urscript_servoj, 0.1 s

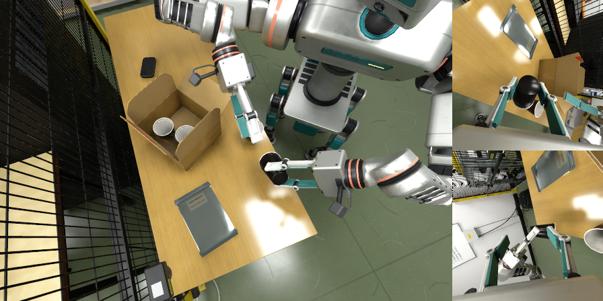R joints -43 110 108 127 -103 65 93, 643 -204 248, 59 59 -55, -41 -36 -83, 94. L joints 106 11 -48 93 -130 94 28, 683 -100 150, 14 -74 -66, -28 -66 69, 51. Torso joints 80. Camera 881 -150 721, -34 -18 -92, -41 91 -3
servoj([-0.7587, 1.9274, 1.8818, 2.2136, -1.7995, 1.1432, 1.6312]) # right
rq_move(88) # right
servoj([1.8508, 0.1977, -0.8383, 1.6187, -2.2643, 1.6447, 0.4962]) # left
rq_move(165) # left
set_torso([0.080])

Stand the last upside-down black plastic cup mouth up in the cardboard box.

servoj([-0.7593, 1.9267, 1.8821, 2.2136, -1.7985, 1.1420, 1.6306]) # right
servoj([1.8339, 0.1627, -0.7897, 1.5612, -2.2415, 1.6629, 0.6187]) # left
rq_move(166) # left
